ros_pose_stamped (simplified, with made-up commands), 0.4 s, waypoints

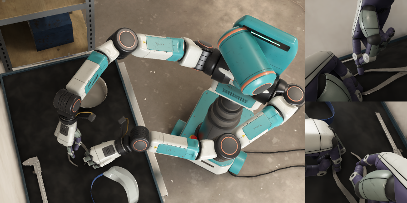R 606 -441 31, -34 18 -92, 94 1 -35, 0, tips 33 78 94, 29 110 116, 5 29 74, -8 26 69, -19 28 64. L 632 -386 7, 15 -50 -85, -81 43 -40, 0, tips 21 -45 80, 18 -52 120, 6 -37 86, -9 -31 78, -19 -32 70. Camera 1154 -27 1799, -42 -13 -90, -46 88 9
right_pose: {position: {x: 0.6057, y: -0.4412, z: 0.0311}, orientation: {x: -0.701, y: -0.686, z: 0.060, w: 0.188}}
right_gripper: {position: 0.0000}
right_thumb: {thumb_x: 0.0325, thumb_y: 0.0784, thumb_z: 0.0943}
right_index: {index_x: 0.0287, index_y: 0.1100, index_z: 0.1155}
right_middle: {middle_x: 0.0054, middle_y: 0.0288, middle_z: 0.0741}
right_ring: {ring_x: -0.0081, ring_y: 0.0258, ring_z: 0.0689}
right_little: {little_x: -0.0189, little_y: 0.0284, little_z: 0.0637}
left_pose: {position: {x: 0.6322, y: -0.3856, z: 0.0070}, orientation: {x: 0.462, y: -0.844, z: 0.267, w: 0.057}}
left_gripper: {position: 0.0000}
left_thumb: {thumb_x: 0.0215, thumb_y: -0.0453, thumb_z: 0.0796}
left_index: {index_x: 0.0179, index_y: -0.0515, index_z: 0.1198}
left_middle: {middle_x: 0.0062, middle_y: -0.0365, middle_z: 0.0864}
left_ring: {ring_x: -0.0090, ring_y: -0.0313, ring_z: 0.0784}
left_little: {little_x: -0.0194, little_y: -0.0324, little_z: 0.0704}

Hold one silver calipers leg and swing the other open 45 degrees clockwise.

right_pose: {position: {x: 0.6073, y: -0.4415, z: 0.0250}, orientation: {x: -0.701, y: -0.686, z: 0.060, w: 0.188}}
right_thumb: {thumb_x: 0.0328, thumb_y: 0.0779, thumb_z: 0.0949}
right_index: {index_x: 0.0287, index_y: 0.1103, index_z: 0.1158}
right_middle: {middle_x: 0.0054, middle_y: 0.0285, middle_z: 0.0739}
right_ring: {ring_x: -0.0086, ring_y: 0.0256, ring_z: 0.0681}
right_little: {little_x: -0.0185, little_y: 0.0286, little_z: 0.0648}
left_pose: {position: {x: 0.6321, y: -0.3853, z: -0.0021}, orientation: {x: 0.463, y: -0.844, z: 0.262, w: 0.057}}
left_thumb: {thumb_x: 0.0206, thumb_y: -0.0452, thumb_z: 0.0794}
left_index: {index_x: 0.0178, index_y: -0.0487, index_z: 0.1187}
left_middle: {middle_x: 0.0064, middle_y: -0.0366, middle_z: 0.0865}
left_ring: {ring_x: -0.0089, ring_y: -0.0311, ring_z: 0.0790}
left_little: {little_x: -0.0193, little_y: -0.0325, little_z: 0.0705}
